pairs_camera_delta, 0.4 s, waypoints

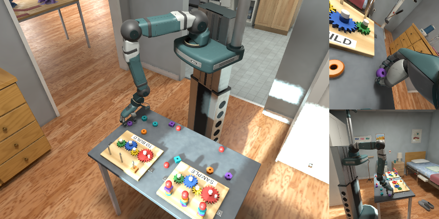R -215 85 1407, 2 74 67, -93 27 -27, 29, tips 15 22 124, 21 65 126, 4 66 126. Base. Camera 1020, -2 -74 -67

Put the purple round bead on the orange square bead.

position x=+1 y=-10 z=-24 rotation rx=+0.0 ry=-1.1 rz=-1.0 grip=-17 thumb thumb_x=+1 thumb_y=+17 thumb_z=-3 index index_x=+0 index_y=-11 index_z=-3 middle middle_x=+0 middle_y=-3 middle_z=-2 | base forward=+0 left=+0 turn_left=+0.0
